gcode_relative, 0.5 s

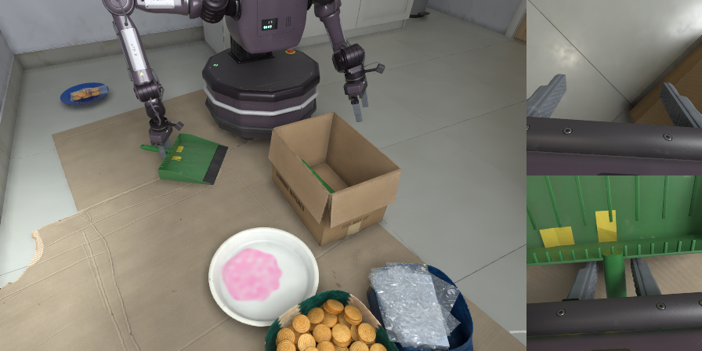R 137 -496 39, 0 0 -100, 82 -57 0, 37. L 464 199 235, 31 22 -93, 66 -75 4, 110. Camera 1271 -589 888, -67 31 -68, 43 90 0

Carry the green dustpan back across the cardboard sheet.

T1 G91 G1 X-0.1 Y-0.1 Z6.1 A0.0 B0.0 C0.0 S59.9
